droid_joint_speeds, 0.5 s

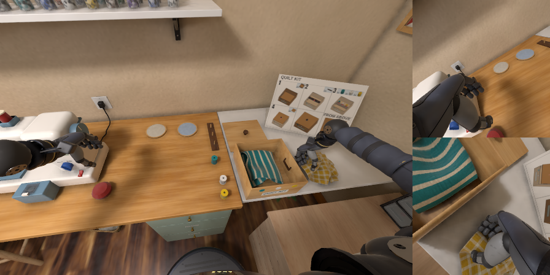R joints 36 68 -48 74 77 -70 -13, 444 -525 38, -51 -12 -85, 83 20 -53, 44, tips 15 17 124, 21 76 125, 4 76 125, -12 76 122, -28 78 109. L joints 52 85 -60 127 53 -49 55, 489 322 226, 14 -14 -98, -99 0 -14, 55, tips 15 -12 124, 21 -81 125, 4 -82 125, -13 -82 122, -28 -84 110. Torso joints 697. Base. Head -8 48. Camera 128 -11 657, 66 -9 -74, -14 -99 0

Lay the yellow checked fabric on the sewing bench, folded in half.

[-0.01, 0.00, 0.00, -0.01, 0.00, 0.01, -0.01, 0.65, 0.000, 0.010, 0.000, 0.000, -0.011, 0.000, 0.000, -0.008, 0.000, 0.000, -0.013, 0.000, 0.000, -0.007, 0.000, 0.00, 0.00, 0.00, 0.00, 0.00, 0.00, 0.00, 0.43, 0.000, 0.000, 0.000, 0.000, 0.000, 0.000, 0.000, 0.000, 0.000, 0.000, 0.000, 0.000, 0.000, 0.000, 0.000, 0.000, 0.000, 0.000, 0.000, 0.00, 0.00]
